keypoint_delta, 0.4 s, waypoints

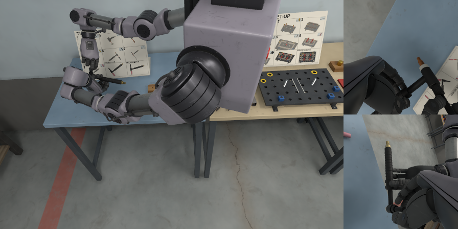R -449 682 888, -44 89 4, 37 23 -90, 15, tips 15 32 124, 22 62 125, 5 62 125, -11 40 66, -27 38 59. L -409 737 845, 31 30 90, 15 -95 26, 14, tips 15 -31 124, 22 -60 125, 5 -60 125, -12 -60 122, -30 -55 109. Base. Camera 1803, -6 78 63, 100 7 0

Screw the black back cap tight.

R499498500507505489497499511t500506500i500493500m500492500r500500500l500500500 L500499500498514496502487503t505463482i498524489m500512494r499502499l500500500 B500500500
